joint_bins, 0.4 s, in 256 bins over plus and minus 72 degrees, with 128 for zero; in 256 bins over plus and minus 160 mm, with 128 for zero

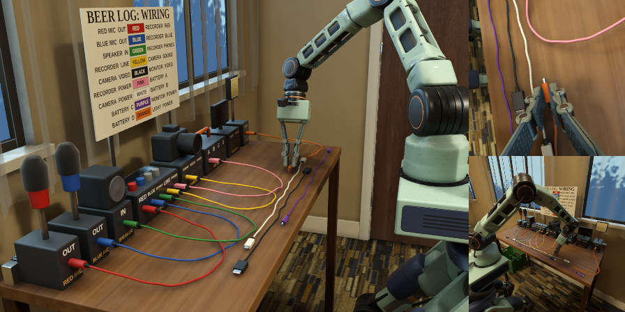R joints 66 43 36 97 -9 60 -124, 419 -240 33, -2 36 -93, 100 7 0, 11. Torso joints 280. Base. Camera 87 1077 480, 35 -89 -30, -93 -35 -3

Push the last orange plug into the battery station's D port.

125 122 126 124 139 127 151 0 128 128 128 128
